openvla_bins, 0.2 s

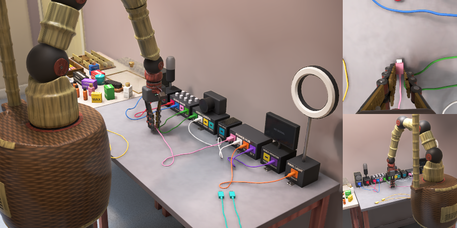R -74 45 1919, 0 90 43, 87 -21 44, 17. Base. Camera 1697, 0 -90 -43

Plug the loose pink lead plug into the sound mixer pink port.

134 104 127 128 156 140 0 128 128 128
